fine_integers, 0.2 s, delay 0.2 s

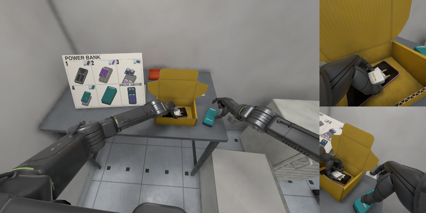R 553 -200 1000, 23 38 -89, 94 15 31, 41, tips 13 3 105, 13 76 105, 6 37 62, -8 34 56, -18 33 50. L 611 -25 872, 3 -50 -87, -100 -5 -1, 24, tips 13 -12 105, 14 -61 105, 5 -37 60, -8 -34 53, -18 -34 47. Base. Head 7 50. Camera 129 8 1502, 63 8 -77, 12 -99 0
55281,-20000,99981,-18807,-23363,-7061,4112,1288,266,10457,1282,7616,10506,566,3659,6228,-829,3383,5581,-1800,3275,5038,61141,-2472,87245,19763,-18901,5382,2439,1290,-1189,10456,1359,-6122,10470,521,-3655,6005,-816,-3388,5280,-1767,-3356,4720,0,0,0,1190,8779

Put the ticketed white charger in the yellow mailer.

55401,-20007,99914,-18812,-23368,-7037,4147,1290,235,10455,1287,7623,10503,567,3660,6239,-831,3384,5591,-1861,3279,4965,61241,-2473,91053,19780,-18866,5326,3198,1290,-736,10449,1249,-6983,10540,521,-3655,5683,-817,-3390,5087,-1746,-3388,4555,-5,-2,-1,1182,8780
